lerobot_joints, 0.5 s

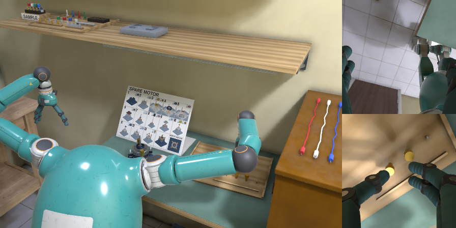R joints 106 120 -79 99 -74 91 -39, 383 -555 940, -4 -3 -100, -72 -69 5, 27, tips 0 -22 145, 12 21 147, -12 21 146. L joints 125 109 -53 121 -51 115 -37, 320 341 1095, 0 0 -100, 0 -100 0, 126, tips 0 75 145, 12 -74 147, -12 -74 147. Torso joints 376. Camera -834 -500 1815, 86 20 -46, 22 -98 0
{"right_j1.pos": 105.5, "right_j2.pos": 119.5, "right_j3.pos": -79.5, "right_j4.pos": 99.3, "right_j5.pos": -74.0, "right_j6.pos": 91.1, "right_j7.pos": -39.0, "right_grip.pos": 21, "right_thumb_x.pos": 0.0, "right_thumb_y.pos": -22.4, "right_thumb_z.pos": 145.0, "right_index_x.pos": 11.5, "right_index_y.pos": 21.4, "right_index_z.pos": 146.6, "right_middle_x.pos": -11.5, "right_middle_y.pos": 21.2, "right_middle_z.pos": 146.3, "left_j1.pos": 124.6, "left_j2.pos": 108.9, "left_j3.pos": -53.5, "left_j4.pos": 121.4, "left_j5.pos": -51.1, "left_j6.pos": 115.4, "left_j7.pos": -37.2, "left_grip.pos": 100, "left_thumb_x.pos": 0.0, "left_thumb_y.pos": 75.1, "left_thumb_z.pos": 145.4, "left_index_x.pos": 11.5, "left_index_y.pos": -74.0, "left_index_z.pos": 146.6, "left_middle_x.pos": -11.5, "left_middle_y.pos": -74.0, "left_middle_z.pos": 146.6, "t1.pos": 376.2}

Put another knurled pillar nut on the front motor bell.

{"right_j1.pos": 102.9, "right_j2.pos": 120.5, "right_j3.pos": -82.1, "right_j4.pos": 97.4, "right_j5.pos": -74.5, "right_j6.pos": 86.7, "right_j7.pos": -42.3, "right_grip.pos": 21, "right_thumb_x.pos": 0.0, "right_thumb_y.pos": -22.5, "right_thumb_z.pos": 145.0, "right_index_x.pos": 11.5, "right_index_y.pos": 21.3, "right_index_z.pos": 146.6, "right_middle_x.pos": -11.5, "right_middle_y.pos": 20.8, "right_middle_z.pos": 146.4, "left_j1.pos": 124.6, "left_j2.pos": 108.8, "left_j3.pos": -53.5, "left_j4.pos": 121.4, "left_j5.pos": -51.1, "left_j6.pos": 115.5, "left_j7.pos": -37.1, "left_grip.pos": 100, "left_thumb_x.pos": 0.0, "left_thumb_y.pos": 75.1, "left_thumb_z.pos": 145.4, "left_index_x.pos": 11.5, "left_index_y.pos": -74.0, "left_index_z.pos": 146.6, "left_middle_x.pos": -11.5, "left_middle_y.pos": -74.0, "left_middle_z.pos": 146.6, "t1.pos": 376.2}
